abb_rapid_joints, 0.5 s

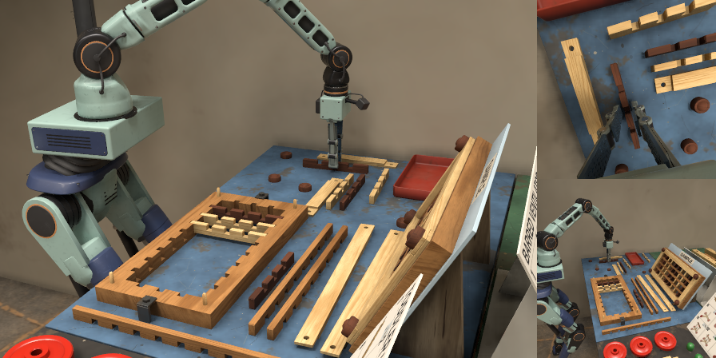R joints -30 56 2 79 -2 44 37, 528 310 34, -1 0 -100, -6 -100 0, 22. Torso joints 356. Base. Camera 871 -1296 658, -29 88 -38, 95 30 -3
MoveAbsJ [-30.4,56.4,2.1,79.4,-2.0,44.3,36.5], vmax, fine, tool0;
g_MoveTo 22.3;
Set_torso [355.8];
Set_base [0.0,0.0,0.0];

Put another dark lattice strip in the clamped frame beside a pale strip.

MoveAbsJ [-30.6,57.3,1.8,79.2,-2.1,43.8,36.8], vmax, fine, tool0;
g_MoveTo 0.3;
